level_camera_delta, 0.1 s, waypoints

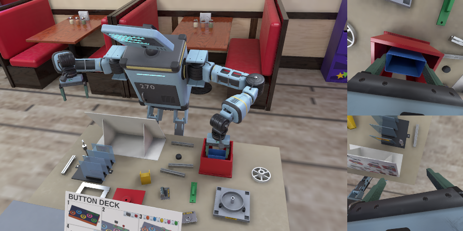R -574 728 1222, 3 98 -17, -99 0 -17, 110. L 181 962 977, -1 100 0, -98 -1 21, 89. Base. Camera 1074, -3 58 81, 100 5 0

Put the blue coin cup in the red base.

R500500500 L500511500500500500490 B500500501
